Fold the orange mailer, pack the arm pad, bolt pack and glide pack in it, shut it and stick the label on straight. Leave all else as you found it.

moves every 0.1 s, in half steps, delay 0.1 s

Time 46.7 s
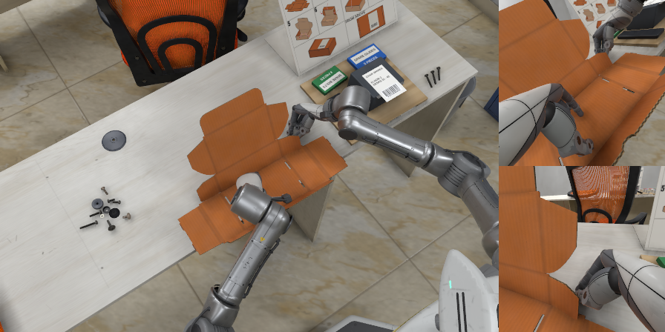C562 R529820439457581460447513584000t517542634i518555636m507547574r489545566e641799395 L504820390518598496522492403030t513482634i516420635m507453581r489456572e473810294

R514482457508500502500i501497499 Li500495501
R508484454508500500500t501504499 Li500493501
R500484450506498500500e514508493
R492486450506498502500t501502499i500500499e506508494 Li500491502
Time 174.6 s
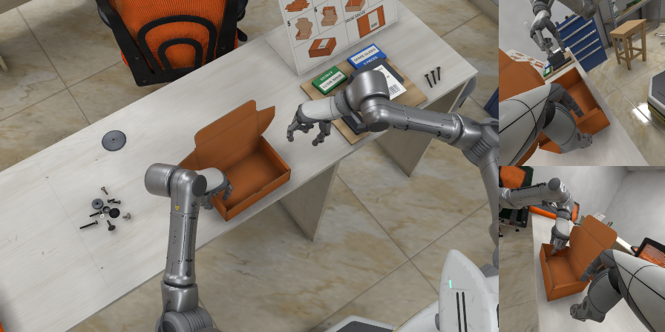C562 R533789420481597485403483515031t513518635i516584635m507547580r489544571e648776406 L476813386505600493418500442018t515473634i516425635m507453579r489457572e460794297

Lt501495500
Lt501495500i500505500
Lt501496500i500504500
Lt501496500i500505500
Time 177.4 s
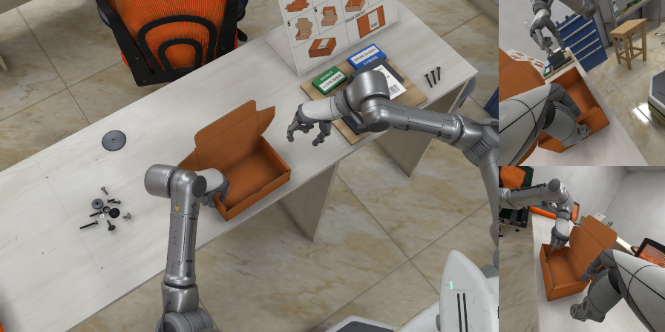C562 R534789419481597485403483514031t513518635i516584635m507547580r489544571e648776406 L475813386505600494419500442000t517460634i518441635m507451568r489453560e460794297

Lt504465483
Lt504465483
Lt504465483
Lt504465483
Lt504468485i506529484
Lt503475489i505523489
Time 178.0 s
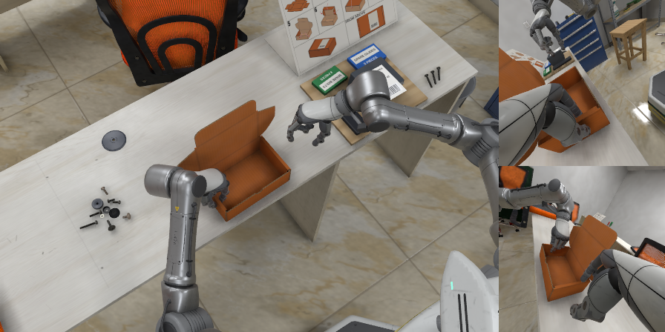C562 R534789419481597485403483514031t513518635i516584635m507547580r489544571e648776406 L475813386505600494419500442000t517460634i518441635m507451568r489453560e460794297

L500520498t502479492i504519492
Lt502483494i503516494
L502520498t501485495i500514494
Lt501487496i497512495
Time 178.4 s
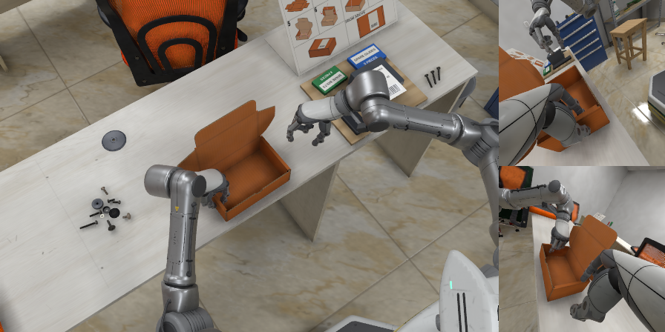C562 R533789420481597485403483515031t513518635i516584635m507547580r489544571e648776406 L475815386505600493419500442000t517460634i519441635m507451567r489453560e460794297

Lt501488496i500511496
Lt501488496i502509496
Lt501488497i501509497
Lt501489497i501508497
Lt501489497
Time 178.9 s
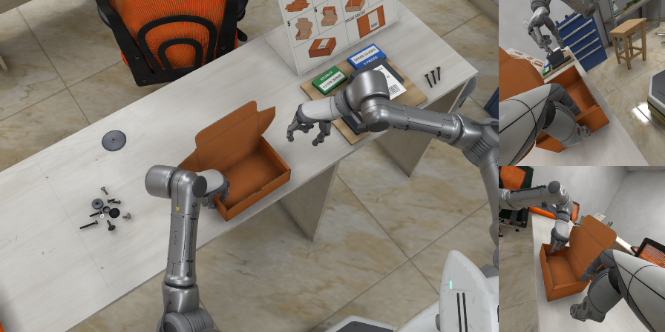C562 R533789419481597485403483515031t513518635i516584635m507547580r489544571e648776406 L475815386505600493419500442000t517462634i518441635m507451566r489453560e461794297

Lt500489496
Lt500489497
Lt500490497i501507498
L500514496t500490497
L500518496t500490497
L500520498t499490497
L500524498
L500526496
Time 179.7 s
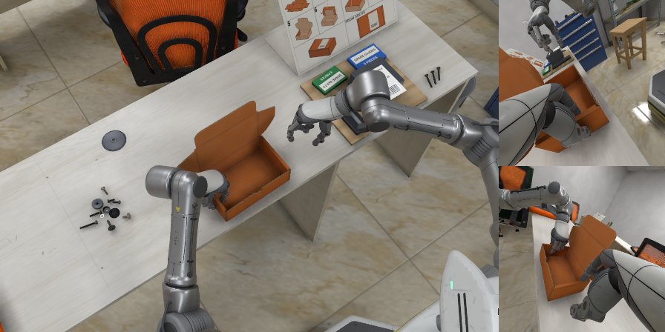C562 R534789419481597485403483514031t513518635i516584635m507547580r489544571e648776406 L475816386504600494418500442000t516462634i518441635m507451565r489453560e461795297

L500528496
hold
hold
L500522496t501491498i501505498m500500503
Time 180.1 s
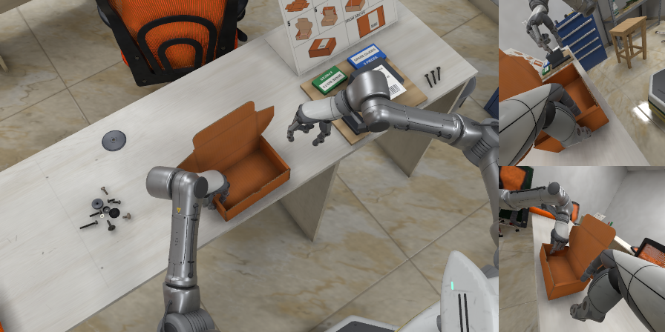C562 R534789419481597485403483514031t513518635i516584635m507547580r489544571e648776406 L475816386504600494418500442000t516463634i518442635m507451564r489453560e461795297

L500520496t500497499i500502499m500500501
L500518496t500500499i500499500
L500514496t500500499m500500501
L500508496t500500499i500498500
L500502496t500500501m500500502
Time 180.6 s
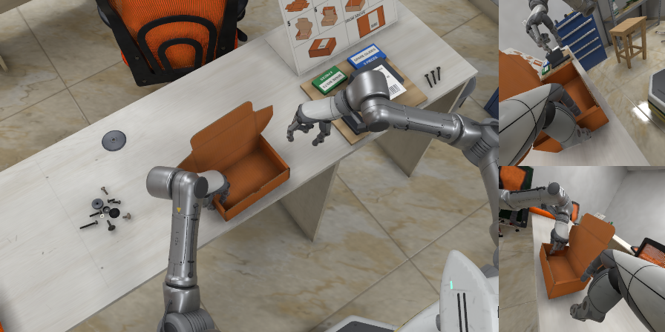C562 R533789420481597485403483515031t513518635i516584635m507547580r489544571e648776406 L475816386504600494418500442003t516465634i518441635m507451562r489453560e461795297

L500492496t500502500i499496500m500501502r500501501
L500480496t499505500i499491501m500501508r500502504
L500452496t499508499i499488501m499501513r500503507
L498428494t498510500i499487501m499501509r500502507
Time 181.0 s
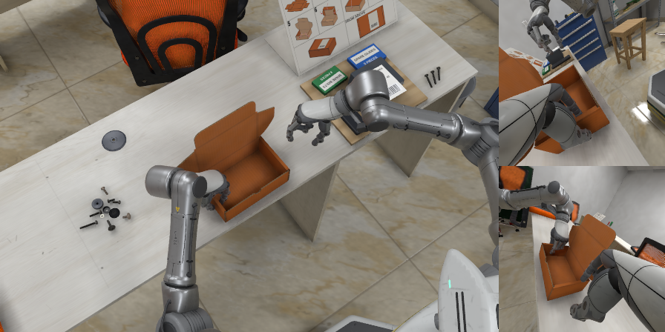C562 R533789420481597485403483515031t513518635i516584635m507547580r489544571e648776406 L475814386505600493419500442009t515469634i517434635m507453568r489455563e460793297

L485414483500496498500t498510500i499488500m500500508r500501506
L471414471498490496500t499509500i500489500m500500505e461448484
L456436464496472490500t499505500i500493500m500501503r500500502e458462462
L450462462493454484500m500500502r500500501
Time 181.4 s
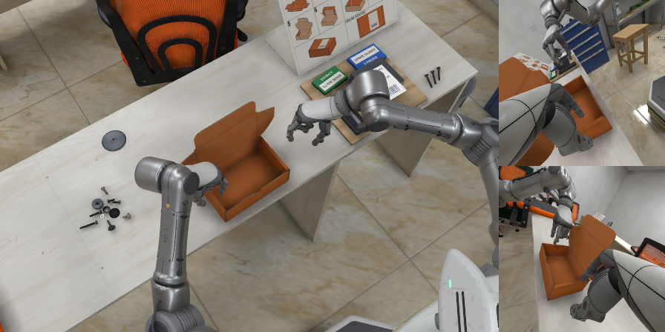C562 R533789420481597485403483514031t513518635i516584635m507547580r489544571e648776406 L471796382507600493422501437029t513481634i516418635m507453578r489456570e452784293

L448480464493442480500r500500501
L448486466493436480500
L448490466491434480500m500500501
L448490464491434480500
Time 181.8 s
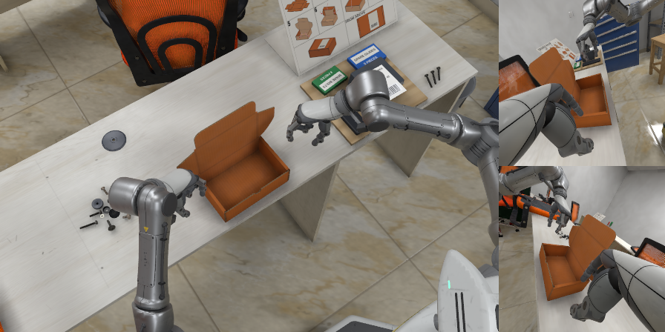C562 R533789420481597485403483515031t513518635i516584635m507547580r489544571e648776406 L460791375524597494458505409031t513482634i516417636m507453580r489456571e449787279

L450490464491434480500
L454490466493436480500
L463490472493448484500
L473494479495464488500
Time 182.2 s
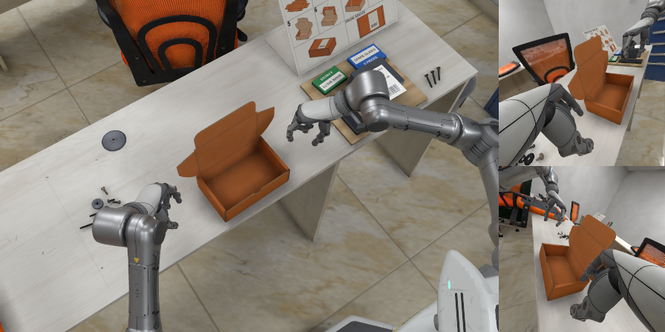C562 R533789419481597485403483514031t513518635i516584635m507547580r489544571e648776406 L450789368539592504506502400031t513482634i516417636m507453580r489456571e447790267

L488496491498480494500
hold
L502498500
hold
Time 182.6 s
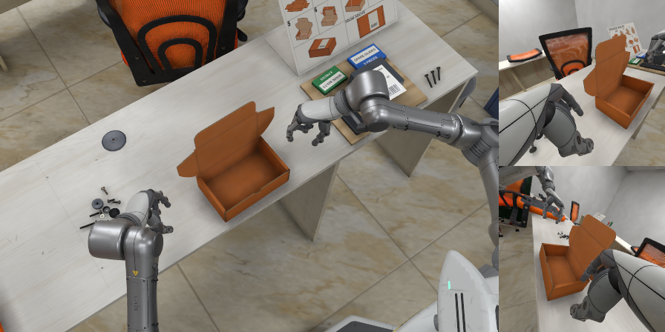C562 R533789420481597485403483515031t513518635i516584635m507547580r489544571e648776406 L447789366542590508519500402031t513482634i516417636m507453580r489456571e447790265

R504498500502498500500t500498499i500502500
R513498511502492500500t499494499i500505500
R523500529504484498500t499491499i500508500
R540502550510470494500t499493500
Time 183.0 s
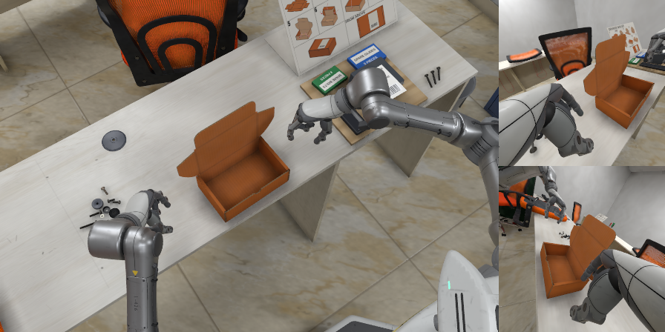C562 R536789423482597486402483508038t512513634i516589635m507547580r489544571e649774407 L447789366542590508518500402031t513482634i516417636m507453580r489456571e447790265

R555502569514458491500
R562500579514452491500
R568500583515450489500
R572502581515454489500
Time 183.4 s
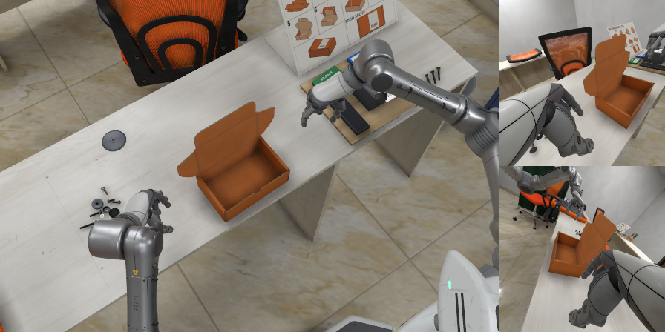C562 R549790440492599492404491473044t512509634i516592635m507547580r489544571e647766409 L447789366542590508518500402031t513482634i516417636m507453580r489456571e447790265

R574508577514458491500
R575516568510468492500
R573522557508478492500
R558520541506486494500
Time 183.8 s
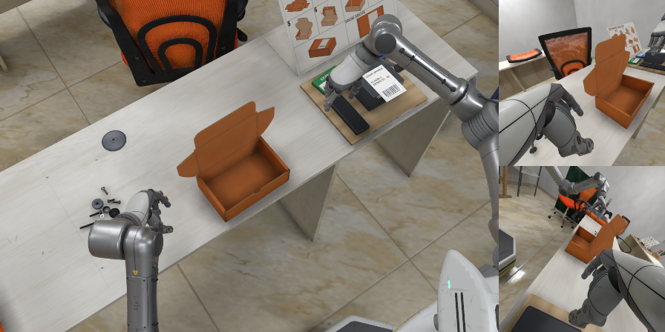C562 R565794455498600498414498449044t512509634i516592635m507547580r489544571e645762411 L447789366542590508518500402031t513482634i516417636m507453580r489456571e447790265

R541514526504490496500
R521506511 L502498498
R506500502
hold
